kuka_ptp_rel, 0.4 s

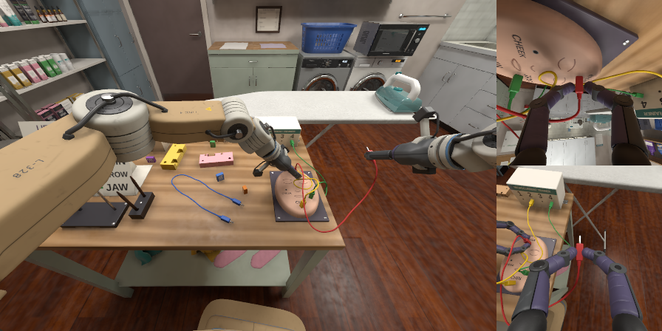R joints 126 56 -111 126 -56 -21 -128, 503 -270 171, 72 19 -66, 25 -97 0, 6, tips 0 -11 146, 0 11 146. L joints 98 1 -103 68 -39 2 15, 534 -85 52, 33 -56 -76, 85 53 -3, 14, tips 0 16 146, 0 -14 146. Torso joints 407. Base. Camera 113 10 460, 72 11 -69, 14 -99 0

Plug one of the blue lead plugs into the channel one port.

R: GRIP(0.0)
R: SET_index({index_x 0.0, index_y 1.1, index_z 1.0})
L: PTP_REL {A1 0.36, A2 0.10, A3 0.22, A4 0.13, A5 -0.33, A6 0.19, A7 0.14}
L: GRIP(24.4)
L: SET_thumb({thumb_x 0.0, thumb_y 3.0, thumb_z 0.2})
L: SET_index({index_x 0.0, index_y -3.3, index_z 0.3})
